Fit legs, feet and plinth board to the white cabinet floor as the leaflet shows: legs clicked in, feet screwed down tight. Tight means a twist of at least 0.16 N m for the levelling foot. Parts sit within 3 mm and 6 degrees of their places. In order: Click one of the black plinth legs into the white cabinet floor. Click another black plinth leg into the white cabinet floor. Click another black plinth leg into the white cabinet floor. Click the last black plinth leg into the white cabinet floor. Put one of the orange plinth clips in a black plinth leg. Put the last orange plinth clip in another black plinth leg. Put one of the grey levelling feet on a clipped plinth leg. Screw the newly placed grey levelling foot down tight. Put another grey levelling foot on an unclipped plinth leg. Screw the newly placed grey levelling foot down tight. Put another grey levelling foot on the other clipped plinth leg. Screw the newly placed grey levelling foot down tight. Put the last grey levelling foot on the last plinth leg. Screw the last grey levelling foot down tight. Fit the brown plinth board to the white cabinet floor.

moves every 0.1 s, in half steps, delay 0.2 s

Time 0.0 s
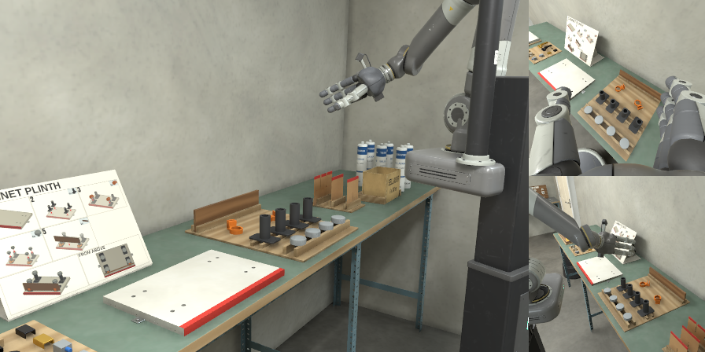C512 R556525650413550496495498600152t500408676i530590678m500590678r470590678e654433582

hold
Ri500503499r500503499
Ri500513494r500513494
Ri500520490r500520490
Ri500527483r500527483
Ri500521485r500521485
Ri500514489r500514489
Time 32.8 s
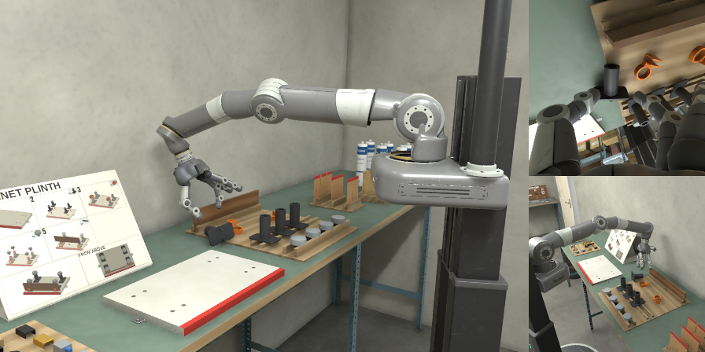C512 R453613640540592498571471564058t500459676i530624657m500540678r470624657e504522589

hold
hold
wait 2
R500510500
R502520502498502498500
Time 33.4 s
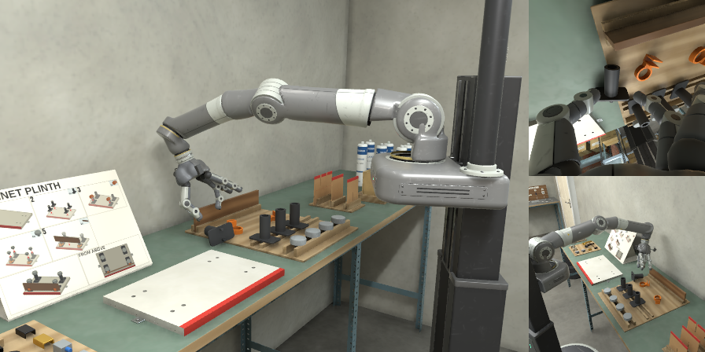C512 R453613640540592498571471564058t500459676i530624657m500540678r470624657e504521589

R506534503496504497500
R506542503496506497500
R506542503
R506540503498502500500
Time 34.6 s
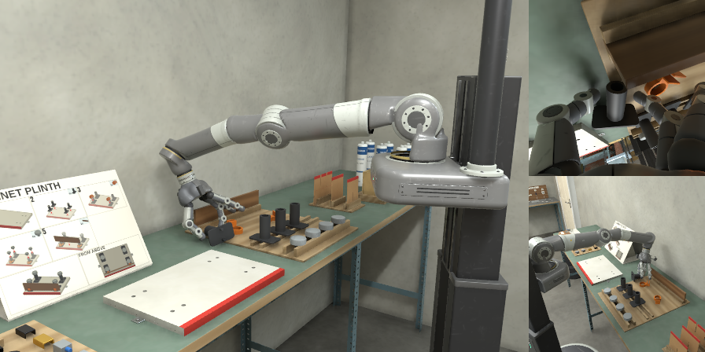C512 R455631641542591494573471562058t500459676i530624657m500540678r470624657e508540597

hold
R500500500t500504500m500496500
Rt500512500m500488500
Rm500488500
Rt500512500m500488500
Rt500503500m500495499
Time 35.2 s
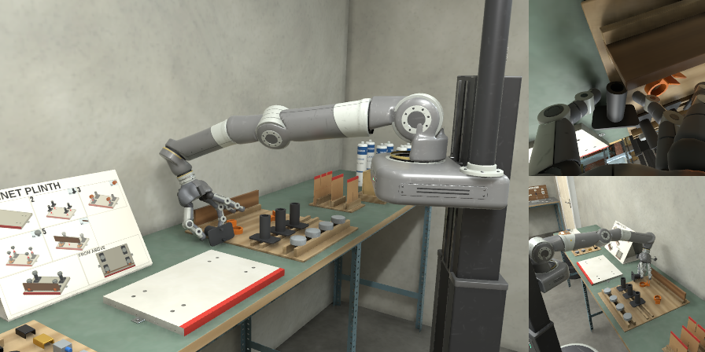C512 R455631641541591494573471562045t500465676i530624657m500533678r470624657e508540597

Rt500513496i500496504m500479493r500496504
Rt500525490i500493506m500462482r500493506
Rt500534484i500493506m500452472r500493506
R500500500i500492506m500453473r500492506
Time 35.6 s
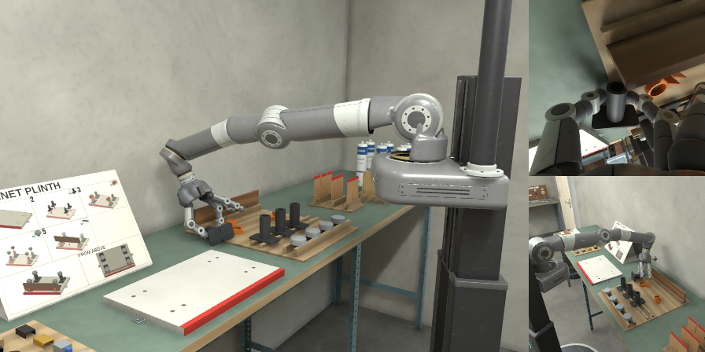C512 R455631641541591494573471562030t500471675i530623659m500525677r470623659e508540597

Rt500533485i500492506m500451472r500492506
Ri500492506r500492506
Ri500492505r500492505
Ri500492505r500492505
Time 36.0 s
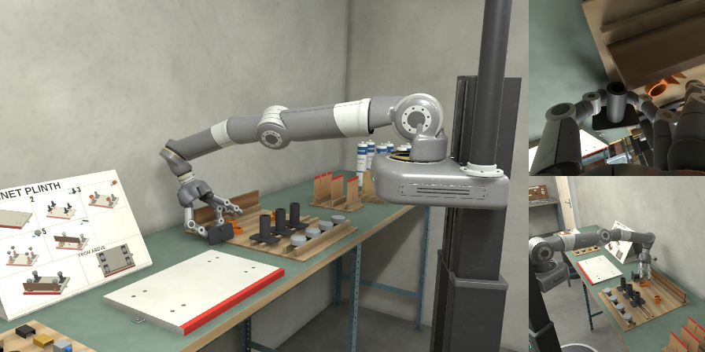C512 R455631641541591494573471562028t500473674i530613667m500525677r470613667e508540597

hold
Ri500494503r500494504
hold
R500498500i500495502r500497501
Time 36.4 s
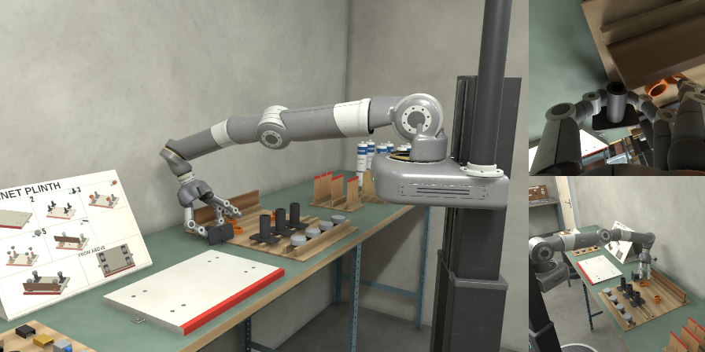C512 R455631641541591494573471562028t500473674i530604672m500524677r470604672e508540597

R500488498i500495502r500500499
R503472494i500495502r500500499
R504450491i500496502r500496501
R505432487r500494503
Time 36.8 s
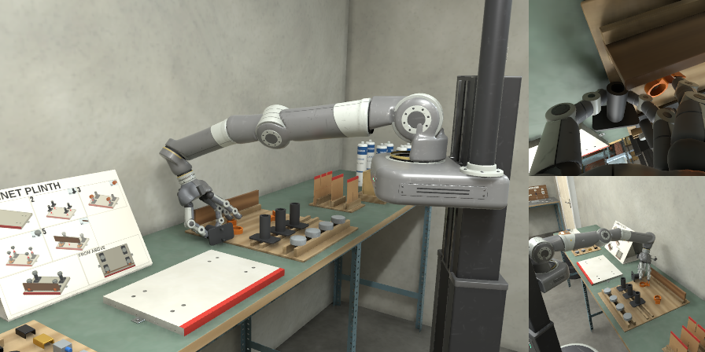C512 R455629641541591494573471562028t500473674i530598675m500524677r470601674e506535595

R505422483498498500500
R508422477495496503500
R512434470490488510500
R516444460485482515500
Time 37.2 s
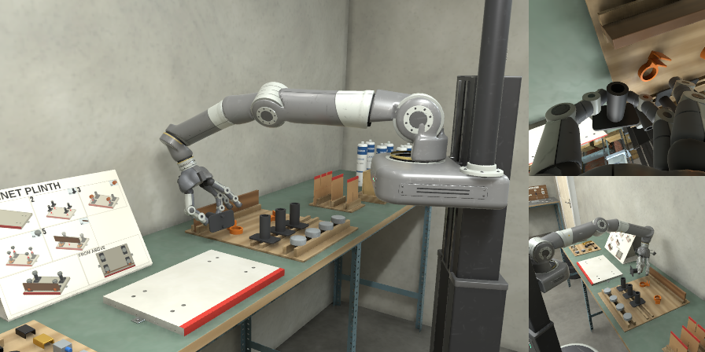C512 R456614638540591493573473563028t500473674i530595676m500524677r470596676e504516588

R519454453482476521500
R523466443476470528500
R526474436471466533500
R531474431467462536500
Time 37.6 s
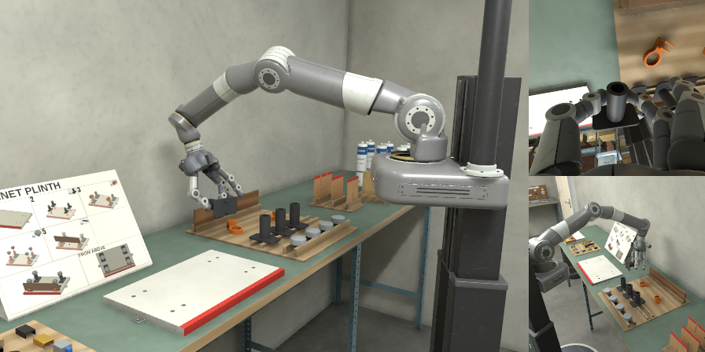C512 R459603628528595487564491576028t500473674i530594676m500524677r470595676e510490580

R532472425464458542500
R533474421465456546500
R536478419468456551500
R537484423476460554500
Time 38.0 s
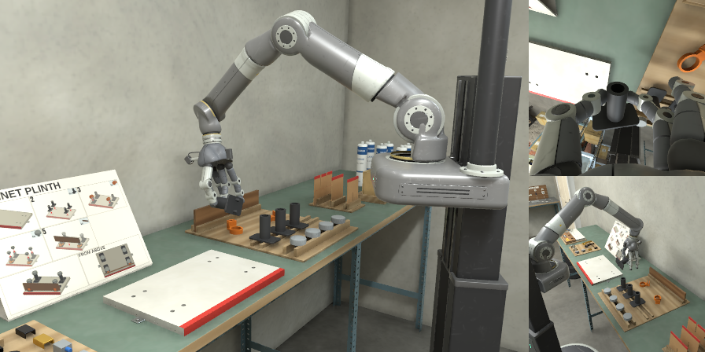C512 R465597612505595468535528590028t500474674i530594677m500524677r470595676e524469585

R538492430481464556500
R537498436486468554500
R531502443488474553500
R530502447488476551500
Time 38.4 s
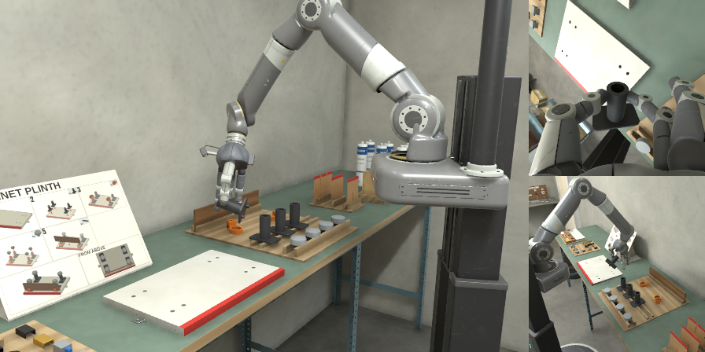C512 R473594594480585451490547587028t500474674i530594677m500525677r470595676e540458595

R530504451489478549500
R529508453489480547500
R530508457491482547500e535536576
R530510461493486550500e537548584
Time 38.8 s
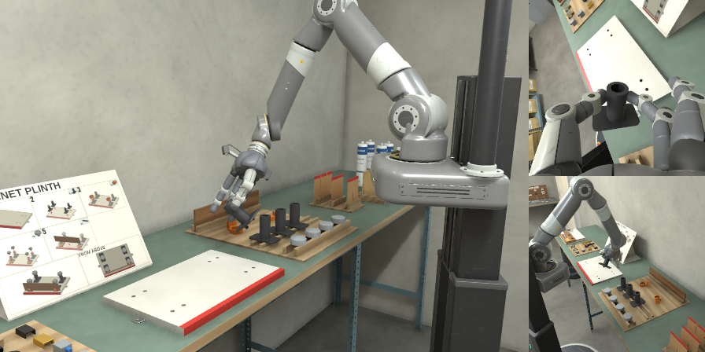C512 R479595582460570441456542579028t500474674i530594677m500525677r470595676e550460609

R531514467493492550500e541564595
R532518471493494550500
R530524473495496548500
R530532473495498548500e532614587
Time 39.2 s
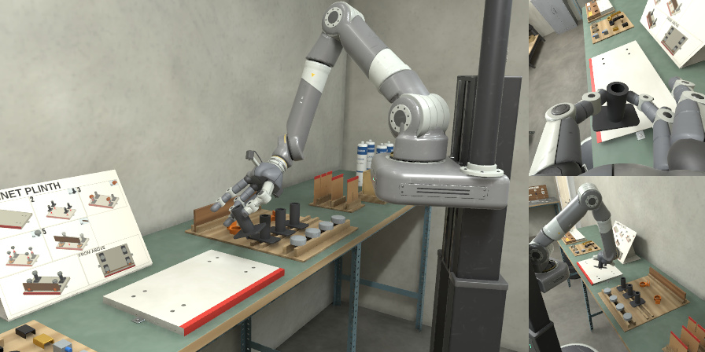C512 R486597573444549433436525572028t500474674i530594677m500525677r470595676e559473628

R529540477495498546500e510620567
R519552483498500532500e505614552
R512558492499500518500
R507548497499500508500
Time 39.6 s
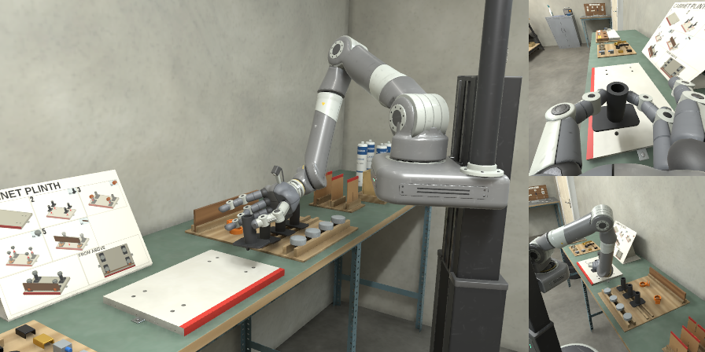C512 R492604568432526431429503571028t500474674i530594677m500525677r470595676e564498644

R502534498
R500516500
R500504500
hold
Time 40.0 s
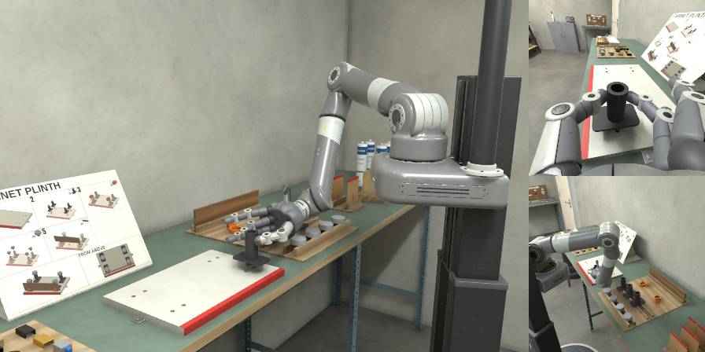C512 R492613567431521431429499571028t500474674i530594677m500525677r470595676e564509647

hold
hold
hold
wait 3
R496504499500500502500
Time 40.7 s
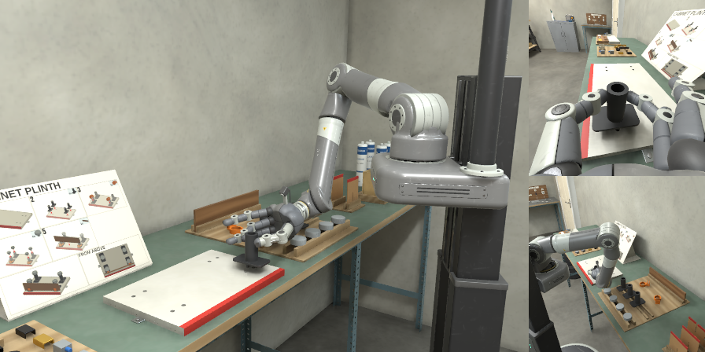C512 R493614567431522431429499571028t500474674i530594677m500525677r470595676e564508647

R494510501
R496514501
R498516500500502500500
R500516500
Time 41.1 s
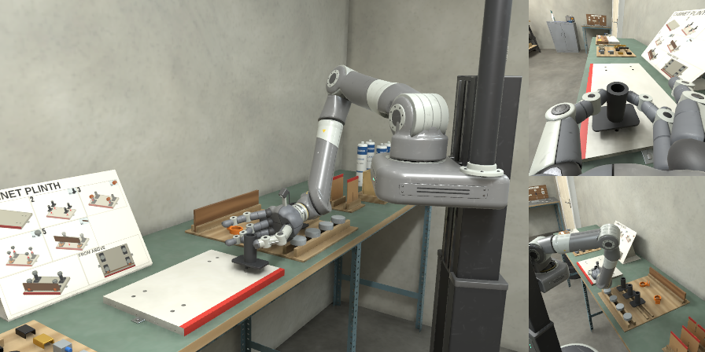C512 R492616567431521431429499571028t500474674i530594677m500525677r470595676e564511647

R500516500
R500516500
R500512500
R500506500
